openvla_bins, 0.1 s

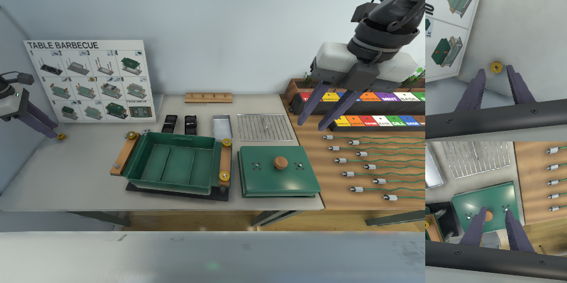R 249 -49 378, 0 58 82, 93 30 -21, 38. L -611 -44 574, 0 57 82, 50 71 -49, 44. Base. Head 0 55. Camera 1295, 0 -57 -82

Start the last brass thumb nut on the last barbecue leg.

128 128 128 128 128 128 77 129 132 134 128 128 128 87 128 128 128 128 128
